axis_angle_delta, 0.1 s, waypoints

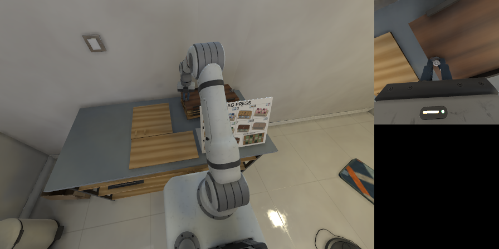R 690 18 128, 0 0 -100, -23 -97 0, 16. Base. Head -10 53. Camera -3 137 755, 59 -11 -80, -18 -98 0

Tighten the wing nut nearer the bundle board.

position: 0.0 -0.1 0.0; rotation: 0.00 0.00 -1.00 31.3; gripper: 1.1
base: 0.0 0.0 0.0
head: 0.2 -0.1
